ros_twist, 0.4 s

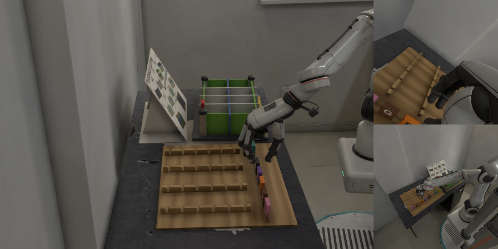R 483 348 141, 8 0 -100, 99 15 8, 29, tips 21 41 177, 34 91 178, 9 92 178, -14 57 94, -30 55 84. Base. Camera 462 1778 941, 16 -89 -43, -99 -16 -3

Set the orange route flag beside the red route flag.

twist: {linear: {x: -0.015, y: 0.028, z: -0.028}, angular: {x: 0.01, y: 0.00, z: 0.01}}
gripper: {position: 0.029}
thumb: {thumb_x: 0.000, thumb_y: 0.000, thumb_z: 0.000}
index: {index_x: 0.000, index_y: 0.000, index_z: 0.000}
middle: {middle_x: 0.000, middle_y: 0.000, middle_z: 0.000}
ring: {ring_x: 0.000, ring_y: 0.000, ring_z: 0.000}
little: {little_x: 0.000, little_y: 0.000, little_z: 0.000}
cmd_vel: {linear: {x: 0.000, y: 0.000}, angular: {z: 0.000}}
